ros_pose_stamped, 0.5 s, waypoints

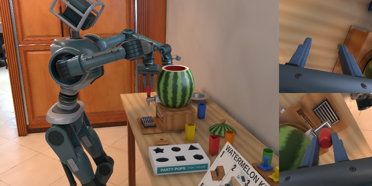R 400 48 243, 2 0 -100, -99 13 -2, 24. L 528 308 189, 19 0 -98, 33 -94 7, 54. Base. Camera 477 -1533 750, -8 94 -33, 100 8 -1
right_pose: {position: {x: 0.4001, y: 0.0476, z: 0.2428}, orientation: {x: -0.658, y: 0.753, z: -0.004, w: 0.007}}
right_gripper: {position: 0.0245}
left_pose: {position: {x: 0.5284, y: 0.3076, z: 0.1885}, orientation: {x: 0.980, y: 0.172, z: 0.096, w: 0.018}}
left_gripper: {position: 0.0537}
base: {forward: 0.0000, left: 0.0000, turn_left: 0.000}

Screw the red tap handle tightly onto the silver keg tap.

right_pose: {position: {x: 0.4003, y: 0.0465, z: 0.2428}, orientation: {x: -0.283, y: 0.959, z: -0.002, w: 0.005}}
right_gripper: {position: 0.0203}
left_pose: {position: {x: 0.5283, y: 0.3077, z: 0.1885}, orientation: {x: 0.980, y: 0.172, z: 0.096, w: 0.018}}
